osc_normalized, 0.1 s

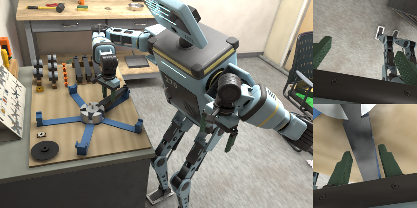R 350 -245 78, 0 -1 -100, 28 -96 0, 46. L 298 398 275, 0 0 -100, 0 -100 0, 110. Base. Camera 957 823 930, -54 -61 -58, -79 60 9

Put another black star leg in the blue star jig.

[-0.001, -0.036, 0.116, 0.001, -0.002, 0.035, 0.16, 0.000, 0.000, 0.000, 0.000, 0.000, 0.000, -1.00, 0.000, 0.000, 0.000]
